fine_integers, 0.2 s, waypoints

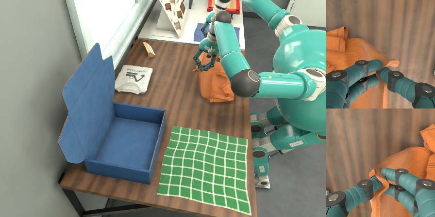R 503 -145 163, 20 0 -98, -98 3 -20, 0, tips 0 -5 142, 12 8 144, -12 7 144. L 514 125 164, 21 0 -98, 98 -5 21, 0, tips 0 5 142, 12 -6 144, -12 -7 144. Base. Camera 514 1051 825, 13 -68 -72, -98 -20 1
50314,-14508,16278,-20815,21441,-2182,0,0,-545,14171,1152,827,14432,-1151,737,14427,51376,12529,16402,21629,20541,2345,0,0,548,14240,1151,-563,14416,-1152,-658,14431,0,0,0

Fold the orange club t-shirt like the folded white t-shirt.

46422,-14290,20917,-20522,20962,-2878,76,0,1774,12682,1151,-1180,13411,-1152,-1219,13421,47150,12872,21059,21045,20303,3039,0,0,-1952,12542,1152,1389,13392,-1151,1417,13327,12,14,3
